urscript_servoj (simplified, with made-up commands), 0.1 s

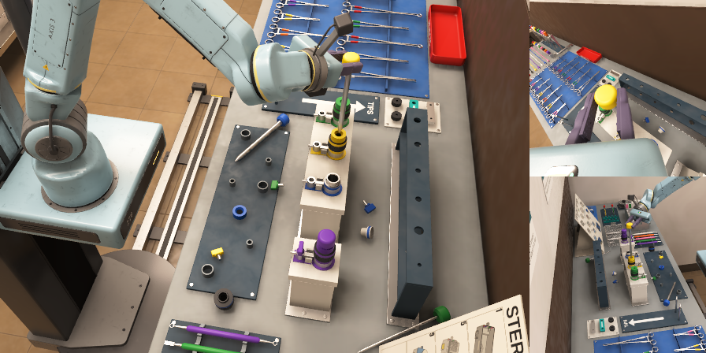R joints -23 17 -32 112 86 63 40, 614 95 356, 69 65 -32, 69 -72 2, 28. Torso joints 573. Base. Camera 597 -623 917, -12 62 -77, 98 19 0
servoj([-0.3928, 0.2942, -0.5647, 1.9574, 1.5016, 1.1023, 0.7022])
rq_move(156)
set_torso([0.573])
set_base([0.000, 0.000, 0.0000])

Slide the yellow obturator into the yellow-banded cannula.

servoj([-0.3898, 0.3010, -0.5623, 1.9653, 1.5120, 1.1078, 0.6846])
rq_move(255)
